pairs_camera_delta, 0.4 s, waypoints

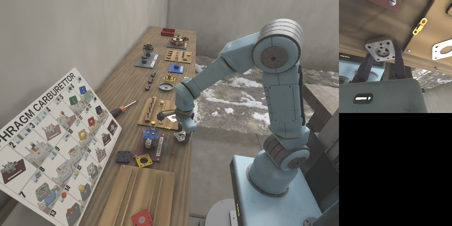R 47 74 837, -9 79 60, -42 -58 70, 50. Camera 579, 8 -79 -60

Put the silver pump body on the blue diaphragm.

position x=-7 y=-26 z=-33 rotation rx=+0.1 ry=+0.2 rz=-0.4 grip=-5
